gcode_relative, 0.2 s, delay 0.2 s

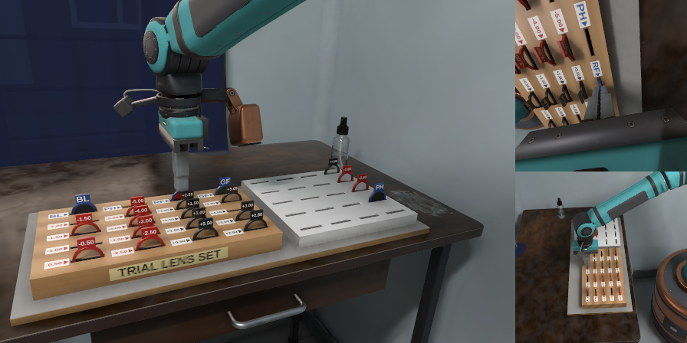R 699 173 72, 0 0 -100, 100 1 0, 2. Camera 68 317 338, 85 -39 -35, -40 -92 4

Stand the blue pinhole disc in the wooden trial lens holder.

G91 G1 X0.0 Y0.0 Z0.0 A0.0 B0.0 C0.0 S22.1
